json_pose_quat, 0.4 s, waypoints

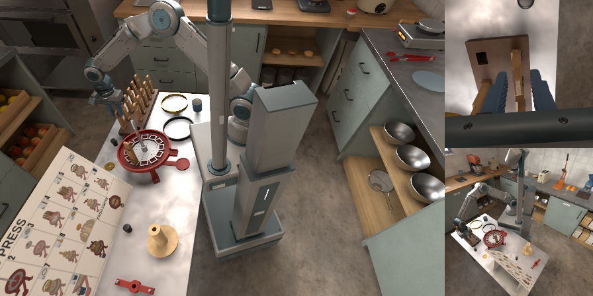R 329 520 121, 0 0 -100, 35 94 0, 28. Base. Camera -516 276 840, 58 -18 -80, -28 -96 1
{"arm": {"position": [0.329, 0.520, 0.121], "rotation": [0.000, -0.180, -0.984, 0.000], "gripper": 0.028}, "base": [0.000, 0.000, 0.000]}

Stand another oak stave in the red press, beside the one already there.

{"arm": {"position": [0.329, 0.519, 0.121], "rotation": [-0.001, -0.181, -0.983, -0.001], "gripper": 0.000}}
